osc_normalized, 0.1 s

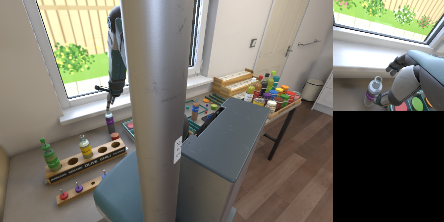R 653 -211 1006, 28 25 -93, 66 -75 0, 62, tips 15 8 124, 21 85 126, 4 85 125. Base. Camera -153 281 1518, 51 -68 -53, -79 -61 2

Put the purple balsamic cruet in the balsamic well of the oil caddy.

[0.007, -0.034, -0.016, -0.003, -0.002, -0.008, -0.30, 0.000, 0.000, 0.000, 0.000, 0.000, 0.000, 0.000, 0.000, 0.000, 0.000, 0.000, 0.000]
